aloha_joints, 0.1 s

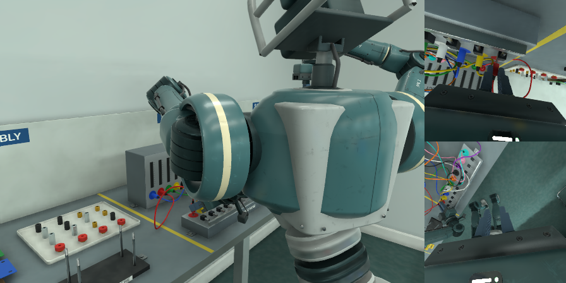R joints 137 55 -99 111 -53 108 -111, 339 -234 367, -1 0 -100, -15 -99 0, 21. L joints 105 0 -135 131 -125 101 169, 368 131 68, 72 41 -56, -50 86 -2, 12. Torso joints 356. Base. Camera -403 378 450, 91 -35 -22, -36 -93 1
[1.824, -0.001, -2.359, 2.291, -2.187, 1.766, 2.946, 0.11, 2.399, 0.952, -1.731, 1.935, -0.921, 1.879, -1.938, 0.19, 0.356, 0.000, 0.000, 0.000]

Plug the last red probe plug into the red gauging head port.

[1.803, -0.023, -2.395, 2.264, -2.204, 1.738, 2.963, 0.00, 2.397, 0.948, -1.732, 1.930, -0.923, 1.879, -1.941, 0.19, 0.356, 0.000, 0.000, 0.000]
